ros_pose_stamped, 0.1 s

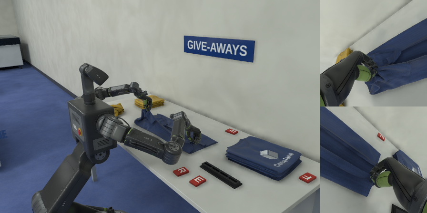R 559 -242 61, 0 0 -100, 100 -1 0, 0, tips 18 50 120, 22 59 126, 5 53 124, -13 51 122, -28 53 109. L 546 246 138, -1 -1 -100, -98 -17 1, 0, tips 15 -47 121, 22 -56 126, 5 -56 125, -13 -50 122, -28 -52 110. Base. Camera -427 -1341 828, 53 78 -34, 82 -58 -3
right_pose: {position: {x: 0.5588, y: -0.2419, z: 0.0608}, orientation: {x: 0.709, y: 0.705, z: 0.000, w: 0.000}}
right_gripper: {position: 0.0000}
right_thumb: {thumb_x: 0.0177, thumb_y: 0.0501, thumb_z: 0.1201}
right_index: {index_x: 0.0222, index_y: 0.0592, index_z: 0.1260}
right_middle: {middle_x: 0.0052, middle_y: 0.0533, middle_z: 0.1239}
right_ring: {ring_x: -0.0126, ring_y: 0.0507, ring_z: 0.1218}
right_little: {little_x: -0.0276, little_y: 0.0526, little_z: 0.1091}
left_pose: {position: {x: 0.5460, y: 0.2461, z: 0.1381}, orientation: {x: 0.766, y: -0.643, z: -0.002, w: 0.005}}
left_gripper: {position: 0.0000}
left_thumb: {thumb_x: 0.0146, thumb_y: -0.0466, thumb_z: 0.1212}
left_index: {index_x: 0.0223, index_y: -0.0564, index_z: 0.1257}
left_middle: {middle_x: 0.0046, middle_y: -0.0559, middle_z: 0.1249}
left_ring: {ring_x: -0.0127, ring_y: -0.0503, ring_z: 0.1218}
left_little: {little_x: -0.0279, little_y: -0.0520, little_z: 0.1097}
base: {forward: 0.0000, left: 0.0000, turn_left: 0.000}

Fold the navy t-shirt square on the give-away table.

right_pose: {position: {x: 0.5544, y: -0.2421, z: 0.0641}, orientation: {x: 0.709, y: 0.705, z: 0.002, w: 0.002}}
right_thumb: {thumb_x: 0.0216, thumb_y: 0.0808, thumb_z: 0.0989}
right_index: {index_x: 0.0194, index_y: 0.0317, index_z: 0.1130}
right_middle: {middle_x: 0.0044, middle_y: 0.0443, middle_z: 0.1192}
right_ring: {ring_x: -0.0126, ring_y: 0.0512, ring_z: 0.1218}
right_little: {little_x: -0.0275, little_y: 0.0525, little_z: 0.1091}
left_pose: {position: {x: 0.5412, y: 0.2463, z: 0.1416}, orientation: {x: 0.766, y: -0.643, z: 0.000, w: 0.003}}
left_gripper: {position: 0.0001}
left_thumb: {thumb_x: 0.0212, thumb_y: -0.0810, thumb_z: 0.0983}
left_index: {index_x: 0.0189, index_y: -0.0312, index_z: 0.1131}
left_middle: {middle_x: 0.0049, middle_y: -0.0442, middle_z: 0.1192}
left_ring: {ring_x: -0.0127, ring_y: -0.0502, ring_z: 0.1218}
left_little: {little_x: -0.0279, little_y: -0.0519, little_z: 0.1097}
base: {forward: 0.0098, left: 0.0000, turn_left: 0.000}
